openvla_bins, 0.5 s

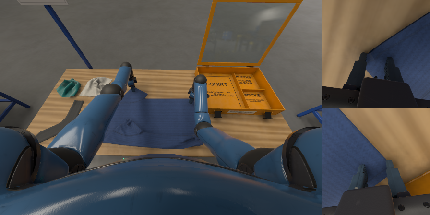R 248 -59 879, 0 50 86, 51 -74 43, 37. L -244 -166 940, 0 50 87, 21 85 -49, 36. Base. Head 0 60. Camera 746, 0 -50 -87

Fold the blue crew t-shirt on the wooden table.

128 129 128 128 128 128 87 128 130 129 127 128 128 86 128 128 128 128 128
